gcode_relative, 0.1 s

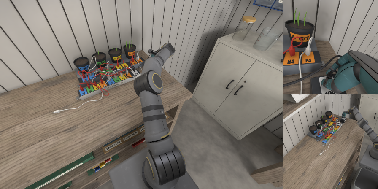R 621 -304 64, 32 38 -87, 77 -64 0, 4, tips 12 27 104, 14 51 105, 5 37 57. Base. Head -30 49. Camera 7 118 570, 57 -33 -75, -51 -86 0

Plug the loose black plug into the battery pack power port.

G91 G1 X-2.1 Y-2.4 Z3.7 A0.0 B0.0 C0.0 S16.4
M100 (middle) 0.0 0.4 1.8
